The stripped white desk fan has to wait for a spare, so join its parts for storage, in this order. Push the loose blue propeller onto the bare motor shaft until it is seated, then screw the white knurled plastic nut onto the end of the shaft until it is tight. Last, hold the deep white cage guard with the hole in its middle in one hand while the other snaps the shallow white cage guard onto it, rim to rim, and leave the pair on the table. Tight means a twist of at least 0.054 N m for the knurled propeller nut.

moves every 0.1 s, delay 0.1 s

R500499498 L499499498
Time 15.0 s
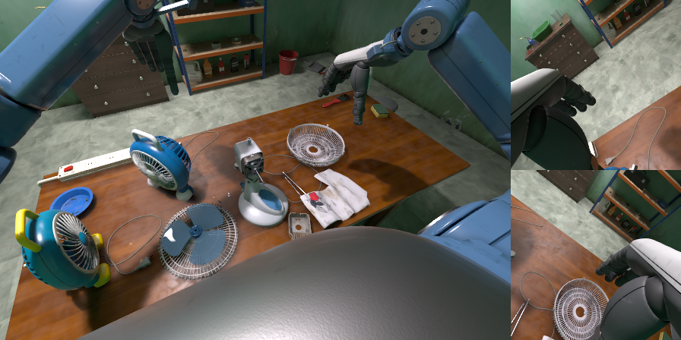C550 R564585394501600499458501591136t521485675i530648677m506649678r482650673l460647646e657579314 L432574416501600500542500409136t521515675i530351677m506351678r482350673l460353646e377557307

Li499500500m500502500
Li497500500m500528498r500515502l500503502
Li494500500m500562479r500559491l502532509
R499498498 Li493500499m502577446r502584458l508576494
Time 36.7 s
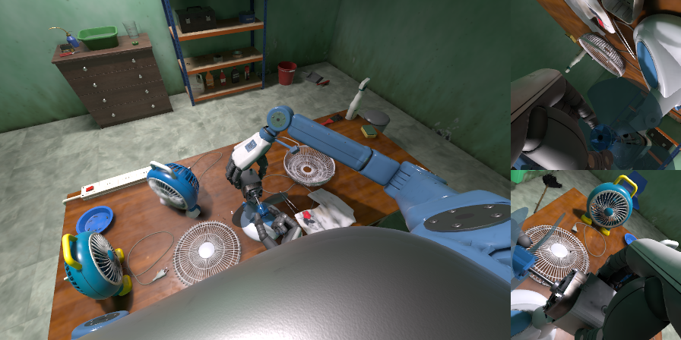C550 R494661378500600500409500459069t521524677i530615678m506614678r482610673l461611655e613615340 L510664343447494585419472448022t521464676i521405678m509436589r486439579l469441573e412652252

hold
L499499501
L499499501
L498499502
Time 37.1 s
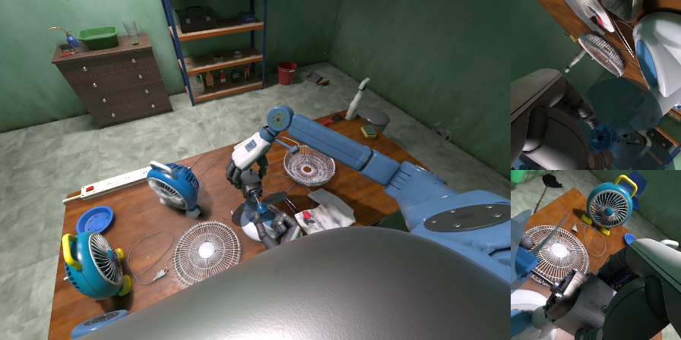C550 R494661378500600500409500459069t521524677i530615678m506614678r482610673l461611655e613615340 L509664344447494585419472448022t521464676i521405678m509436589r486439579l469441573e412652252

L498499502
hold
L499499501
L499499501
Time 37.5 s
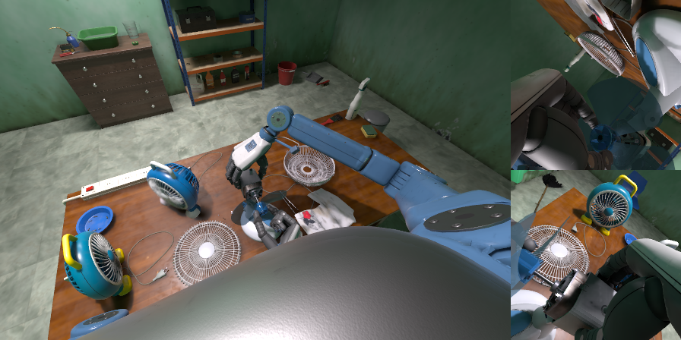C550 R494661378500600500409500459069t521524677i530615678m506614678r482610673l461611655e613615340 L509664346447494585419472448022t521464676i521405678m509436589r486439579l469441573e412652253

L498499502
hold
L498499501
L499499501
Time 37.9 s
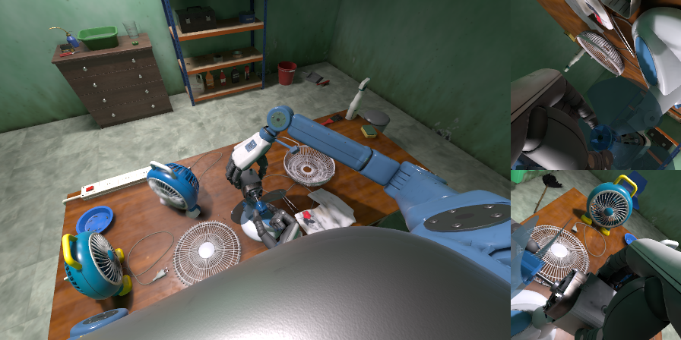C550 R494661378500600500409500459069t521524677i530615678m506614678r482610673l461611655e613615340 L508664347447494585419472448022t521464676i521405678m509436589r486439579l469441573e412651253

L498499502
hold
L498499501
L499499501
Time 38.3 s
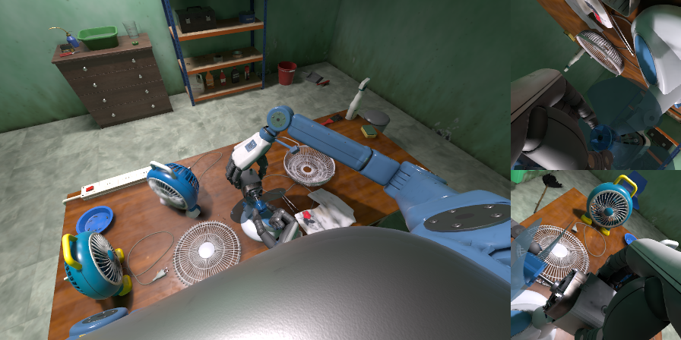C550 R494661378500600500409500459069t521524677i530615678m506614678r482610673l461611655e613615340 L508664348447494585419472448022t521464676i521405678m509436589r486439579l469441573e411651253

Rt502530494i499481497m500489497r501496500 L498499501
L499499501
L498499501
L499499502
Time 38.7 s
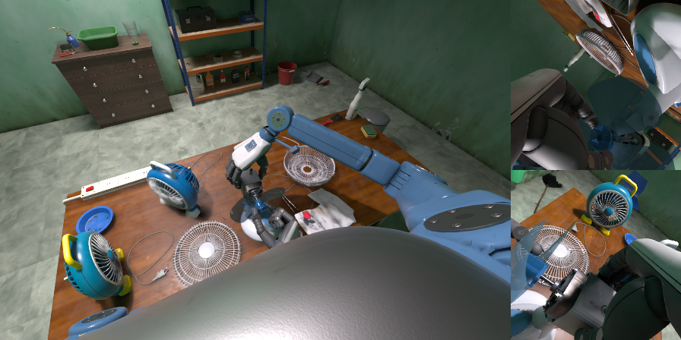C550 R495661378500600500409500459069t522523677i529614678m506613678r483609673l461611655e613615340 L508664349447494585419472448022t521464676i521405678m509436589r486439579l469441573e411651254

L499499501
L499499501
L498499501
L498499502
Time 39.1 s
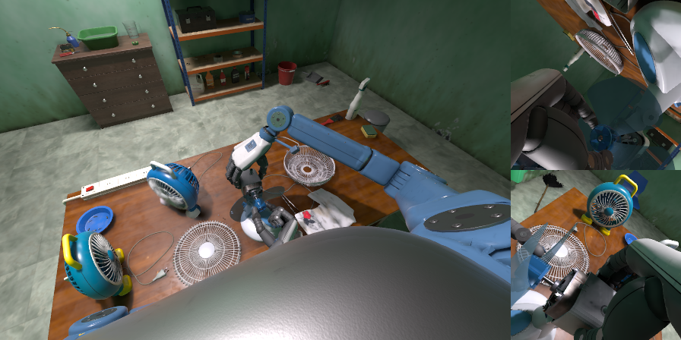C550 R495661378500600500409500458069t522523677i529614678m506613678r483609673l461611655e613615340 L507664349447494585419472448022t521464676i521405678m509436589r486439579l469441573e411651254

hold
L499498502
Rt500530494r500496499
L499499500
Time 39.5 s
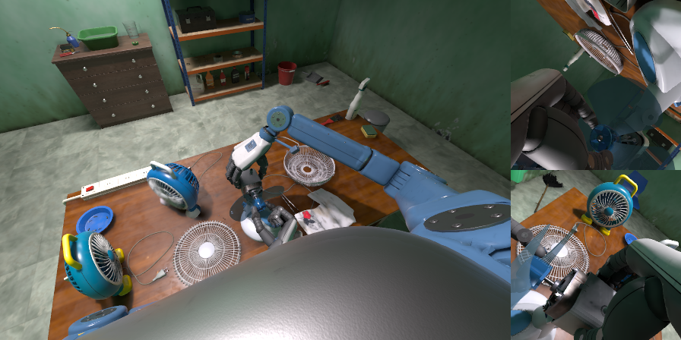C550 R494661379500600500409500458069t522523677i529614678m506613678r483609673l461611655e612615340 L507664350447494585419472448022t520464676i522405678m509436589r486439579l469441573e411651254

hold
L499499499
L499498500
hold
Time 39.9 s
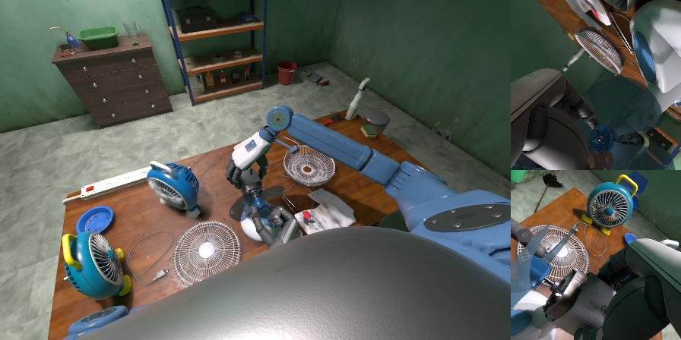C550 R494661379500600500409500458069t522523677i529614678m506613678r482609673l461611655e612615340 L507664350447494585419472448022t520464676i522405678m509436589r486439579l469441573e411651254

L498498501
hold
hold
L499498500
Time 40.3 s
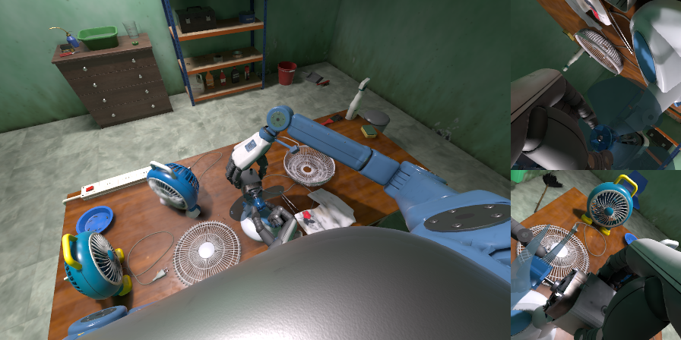C550 R494661379500600500409500459069t522523677i529614678m506613678r482609673l461611655e612615340 L507664350447494585419472448022t521464676i522405678m509436589r486439579l469441573e411651254

hold
hold
Rt499530494i500481498 L498498501
hold
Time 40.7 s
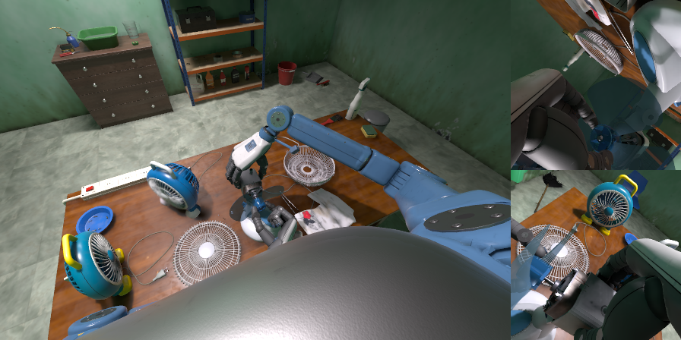C550 R494661379500600500409500459069t522523677i529614678m506613678r482609673l461611655e612615340 L507664350447494585419472448022t521464676i522405678m509436589r486439579l469441573e411651254

L498498502
L499498501
L499498500
hold
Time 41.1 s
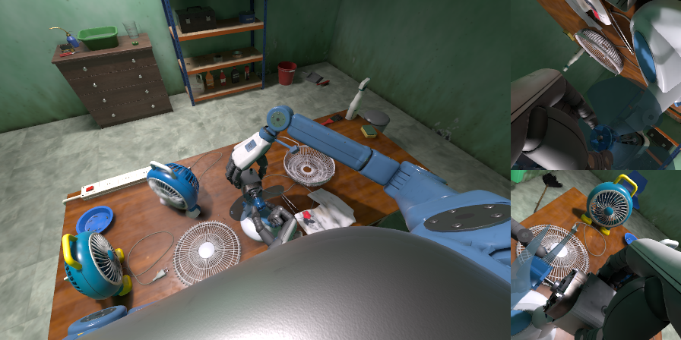C550 R494661379500600500409500459069t521523677i529614678m506613678r482609673l461611655e612615340 L507664350447494585419472448022t521464676i522405678m509436589r486439579l469441573e411651254

hold
L499498501
L498498502
hold
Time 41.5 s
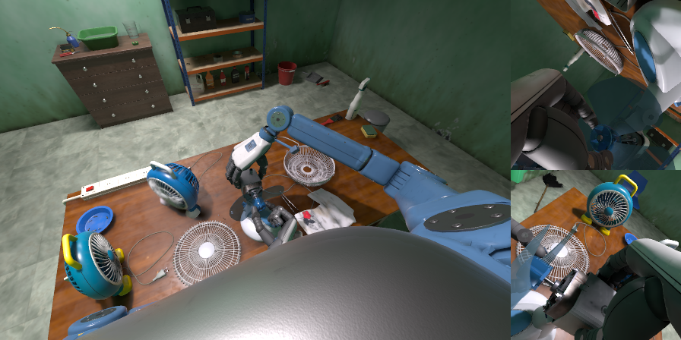C550 R494661379500600500409500459069t521523677i529614678m506613678r482609673l461611655e612615340 L507664350447494585419472448022t521464676i522405678m509436589r486439579l469441573e411651254

L499500501
L499499500
hold
R500499498
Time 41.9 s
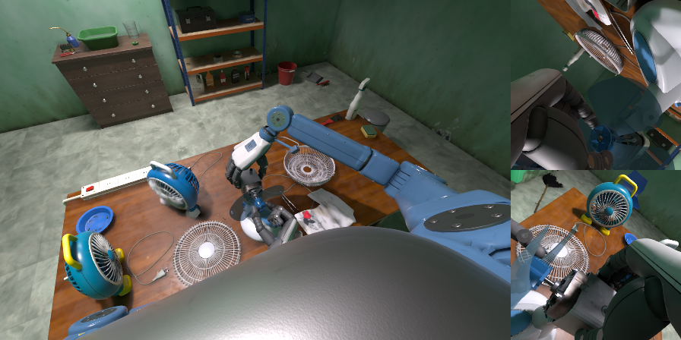C550 R494661379500600500409500459069t521523677i529614678m506614678r482609673l461611655e612615340 L507664350447494585419472448022t520464676i522405678m509436589r486439579l469441573e411651254

hold
L498498501
L499499501
L498500500
L498499499
hold
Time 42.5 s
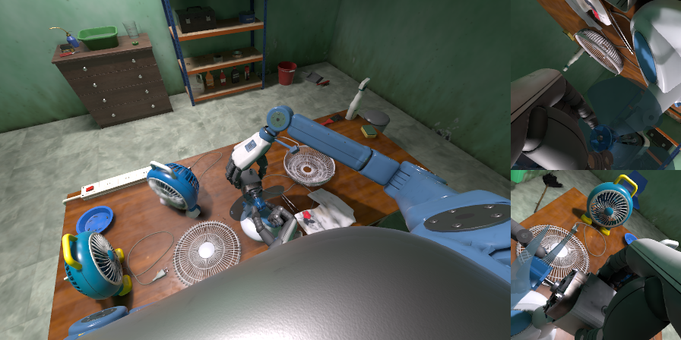C550 R494661379500600500409500459069t521524677i529615678m506614678r482609673l461611655e612615340 L507664350447494585419472448022t520464676i522405678m509436589r486439579l469441573e411651254

L498498501
hold
L498498502
L498499501
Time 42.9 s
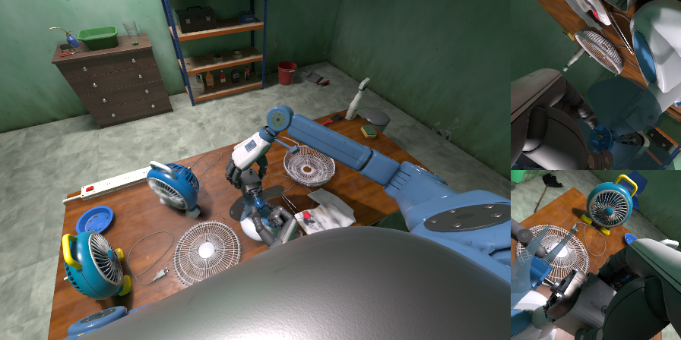C550 R494661378500600500409500459069t521524677i529615678m506614678r482609673l461611655e612615340 L507664350447494585419472448022t520464676i521405678m509436589r486439579l469441573e411651254

L497500499
L498498500
hold
Lt503486497
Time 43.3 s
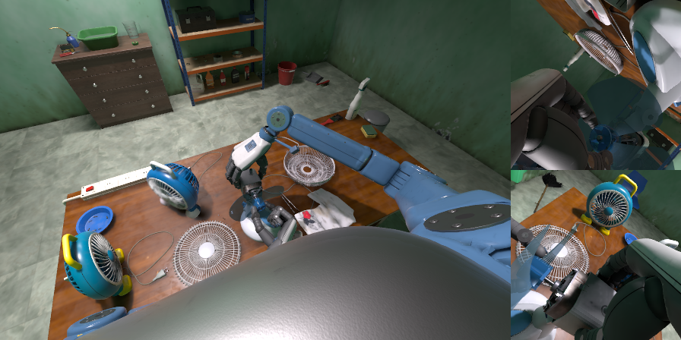C550 R494661378500600500409500459069t521524677i529615678m506614678r482609673l461611655e612615340 L507664350447494585419472448022t520464676i522405678m509436589r486439579l469441573e410651253

L498498501
hold
L498499500
L498499499
L497499499
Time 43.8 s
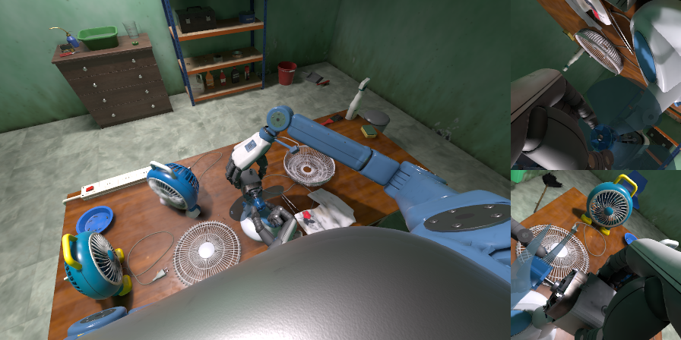C550 R494661379500600500409500459069t521523677i529615678m506614678r482609673l461611655e612615340 L507664350447494585419472448022t521464676i521405678m509436589r486439579l469441573e410651253

L498498498
L499498498
L500499499
L500499500
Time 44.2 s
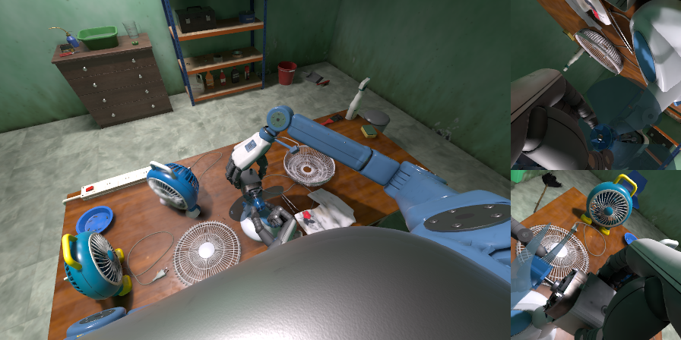C550 R494661378500600500409500459069t522523677i529615678m506613678r482609673l461611655e612615340 L506664350447494585419472448022t522463676i521405678m509436589r486439579l469441573e410651253

L499499501
Lt500487497
L498499502
L499498501
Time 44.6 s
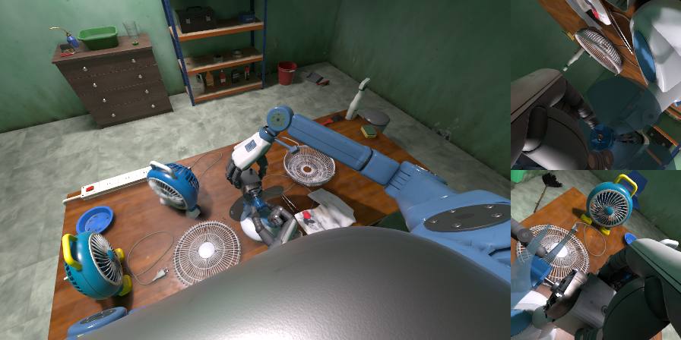C550 R494661379500600500409500459069t521523677i529615678m506614678r482609673l461611655e612615340 L507664350447494585419472448022t521464676i521405678m509436589r486439579l469441573e411651253

L500497500
hold
L500498499
L502498499
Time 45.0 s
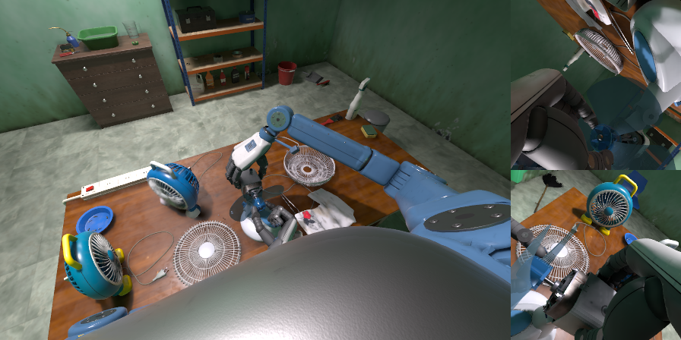C550 R494661378500600500409500459069t521523677i529615678m506614678r482609673l461611655e612615340 L507664350447494585419472448022t521464676i522405678m509436589r486439579l469441573e411651253

hold
hold
L501499498
L501500499
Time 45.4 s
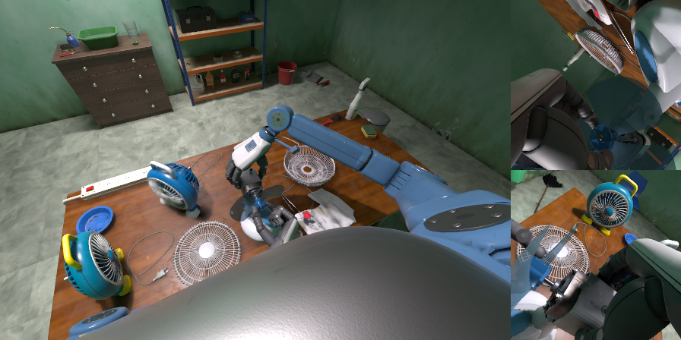C550 R494661378500600500409500458069t521523677i530614678m506614678r482609673l461611655e613615340 L507664350447494585419472448022t521464676i522405678m509436589r486439579l469441573e412651253

L500500500
L499499501
L499499502
hold
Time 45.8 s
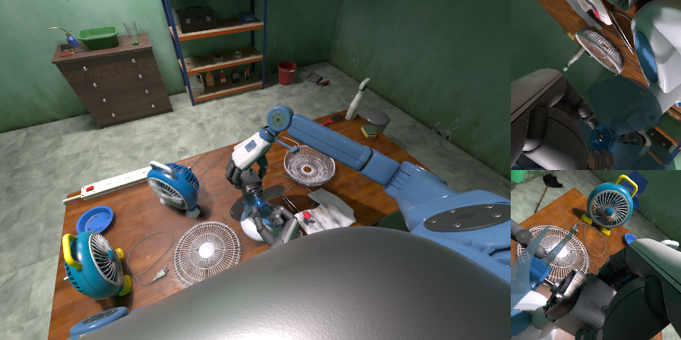C550 R495661378500600500409500458069t521524677i530614678m506614678r482610673l461611655e613615340 L508664350447494585419472448022t521464676i522406678m509436589r486439579l469441573e412651253

L498500501
L498501499
L499501499
L499499500
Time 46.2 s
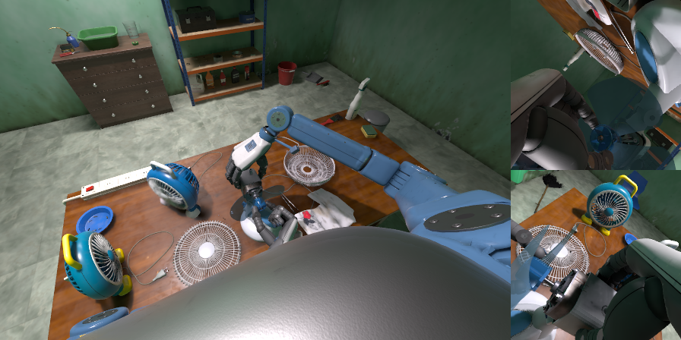C550 R494661378500600500409500458069t520524677i530614678m506614678r482610673l461611655e612615340 L508664350447494585419472447022t521464676i522406678m509436589r486439579l469441573e412651253

hold
Rr501497500 L499499501
L498499501
L498500501
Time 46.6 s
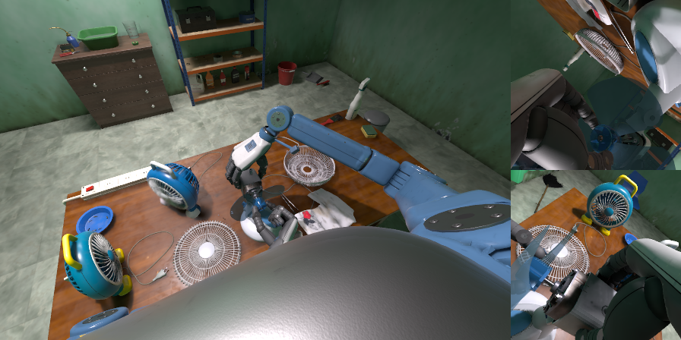C550 R494661378500600500409500458069t520524677i530614678m506614678r483610673l461611655e612615340 L508664350447494585419472448022t521465676i522406678m509436589r486439579l469441573e412651253

L498502500
L498502499
L497502499
L498502498
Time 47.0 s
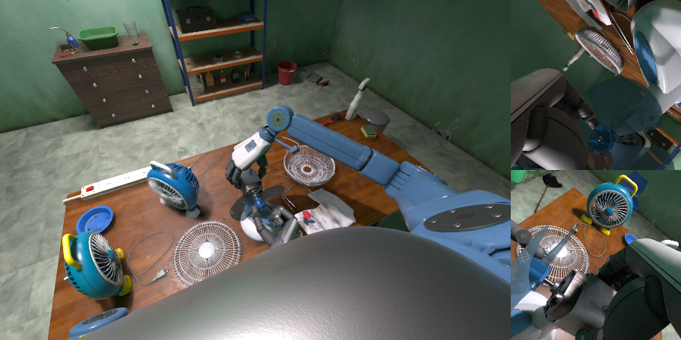C550 R494661378500600500409500458069t520524677i530615678m506614678r483610673l461611655e612615340 L507664350447494585419473448022t520464676i521406678m509436589r486439579l469441573e412651253

L499500498
L499499500
L498499501
hold
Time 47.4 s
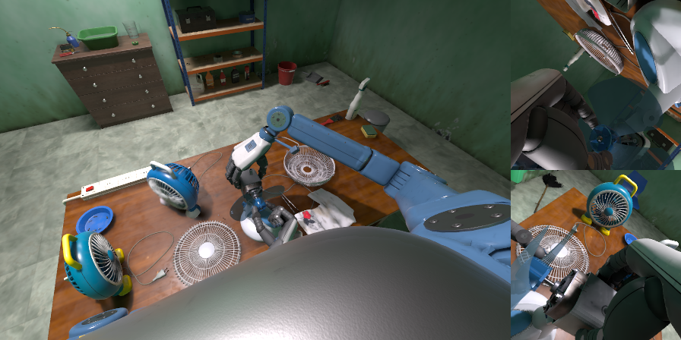C550 R494661378500600500409500459069t520524677i530615678m506614678r483610673l461611655e613615340 L507664350447494585419472448022t520464676i521406678m509436589r486439579l469441573e411651253

L497500502
Rt502530494 L497501501
L496501499
L497500500t503486498i501511498
L497499500
L498499501
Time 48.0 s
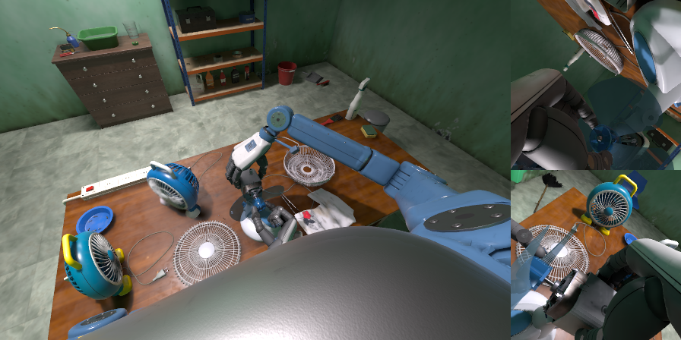C550 R494661379500600500409500459069t521524677i530615678m506614678r483610673l461611655e612615340 L507664350447494585419473448022t519464676i521406678m509436589r486439579l469441573e411651253

hold
L498499501
L497499500
L496500499
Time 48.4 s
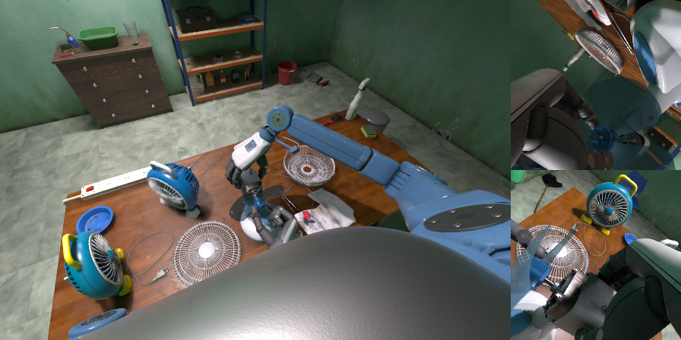C550 R494661379500600500409500459069t521524677i530615678m506614678r483610673l461611655e612615340 L507664350447494585419472448022t521464677i521405678m509436589r486439579l469441573e411651253

L496501499
L496501498
L497499497
L498498499
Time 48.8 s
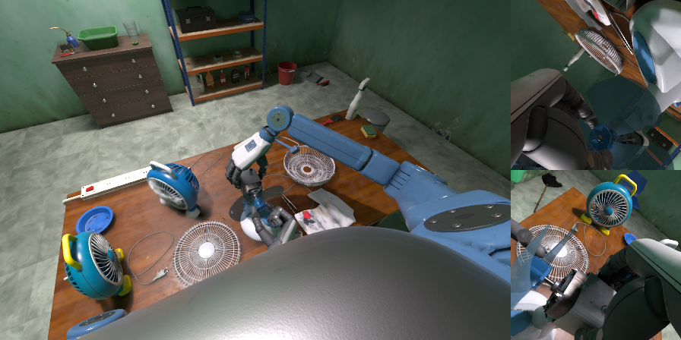C550 R494661379500600500409500459069t522524677i529615678m506614678r483609673l461611655e612615340 L506664350447494585419473448021t520463677i521404679m509436589r486439579l469441573e410651252

Li502514497
L498499501
L498499502
L497499502
L497500501
L496499499
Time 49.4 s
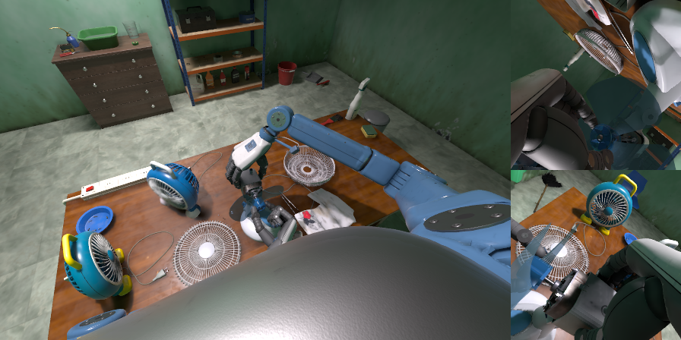C550 R494661379500600500409500459069t522524677i529615678m506614678r483609673l461611655e612615340 L507664350447494585419472448021t521463677i521405679m509436589r486439579l469441573e411651252

hold
L497499499
L498498498
hold
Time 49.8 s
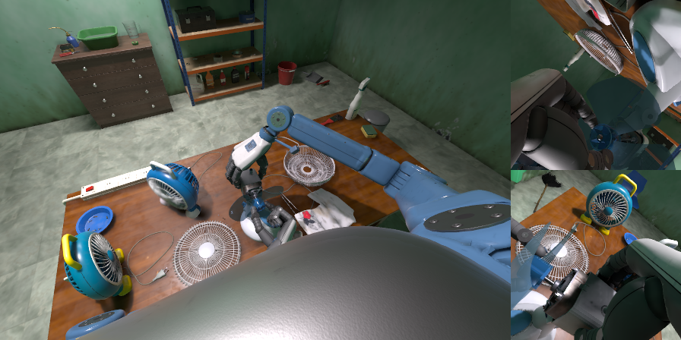C550 R494661378500600500409500459069t522524677i529615678m506614678r483609673l461611655e612615340 L506664349447494585419472448021t522463677i521404679m509436589r486439579l469441573e410651252

L498498500
L498499501
L497499502t500488497
hold
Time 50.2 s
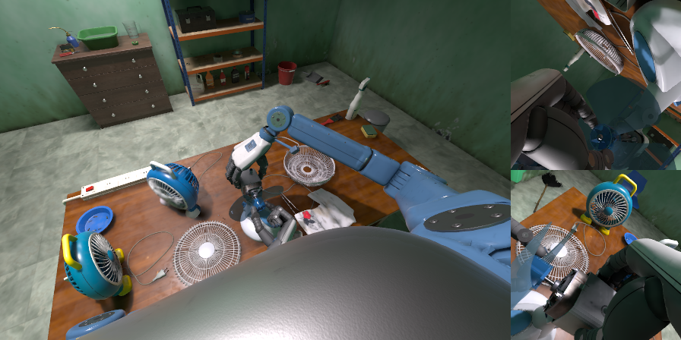C550 R494661378500600500409500459069t522524677i529615678m506614678r483609673l461611655e613615340 L506664350447494585419472448021t522463677i521404679m509436589r486439579l469441573e410651252

L497498502
L498497501
L498497500
L498497499
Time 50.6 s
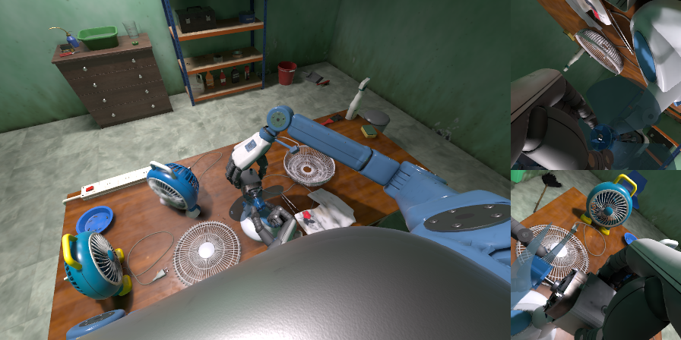C550 R494661379500600500409500459069t522524677i529615678m506614678r483609673l461611655e612615340 L506664350447494585419472448021t522463677i521405679m509436589r486439579l469441573e410651252

L500496499
L499498500
L498498500
L497499501t498487497
